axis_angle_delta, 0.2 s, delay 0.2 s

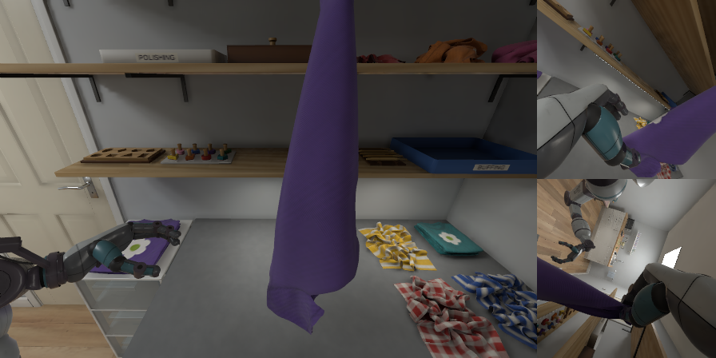R 573 -97 1668, 75 59 -29, -62 79 1, 0, tips 21 48 153, 31 64 155, 7 62 153. L 532 237 1178, -2 -96 -26, -100 2 0, 80, tips 22 -8 153, 30 -108 154, 6 -108 154. Base. Head 0 26. Camera 175 0 1530, 90 0 -43, 0 -100 0

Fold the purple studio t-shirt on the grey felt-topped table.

right position: -0.4 0.0 -0.3; rotation: 0.08 -0.03 1.00 18.2; thumb: 0.5 3.9 -1.9; index: -0.3 -2.8 -1.3; middle: 0.0 -1.1 -0.5
left position: 0.0 0.0 -0.1; gripper: 8.0; thumb: 0.0 0.1 0.0; index: 0.0 -0.1 0.0; middle: 0.0 0.0 0.0
base: 0.0 0.0 0.0
